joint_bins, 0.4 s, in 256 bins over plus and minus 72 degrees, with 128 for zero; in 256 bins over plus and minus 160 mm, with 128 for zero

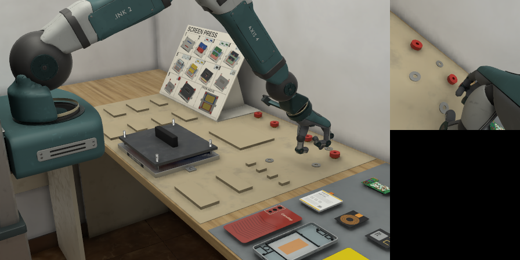R joints 9 58 87 -3 0, 710 -93 39, 1 0 -100, 99 -16 1, 19, tips 17 23 106, 17 71 107, 6 44 74. Torso joints 689. Base. Camera -160 -924 568, 48 80 -36, 85 -53 -3

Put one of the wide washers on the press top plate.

128 129 127 128 128 50 128 128 128 128 128 128 128 128 128 128 128 128 128
